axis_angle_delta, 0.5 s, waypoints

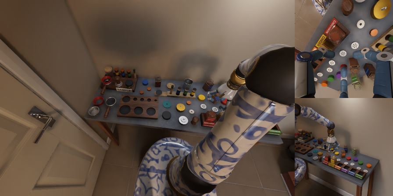R 426 -196 953, 0 0 -100, 98 18 0, 48, tips 0 -32 133, 28 16 132, -28 16 132. Base. Camera 12 160 1519, 58 7 -81, 11 -99 0

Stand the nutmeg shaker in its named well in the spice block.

position: 10.7 -4.7 -1.5; rotation: 0.00 0.00 1.00 32.6; gripper: 4.9; thumb: 0.0 0.0 0.0; index: 0.0 0.0 0.0; middle: -0.1 0.0 0.0
base: 0.0 0.0 0.0
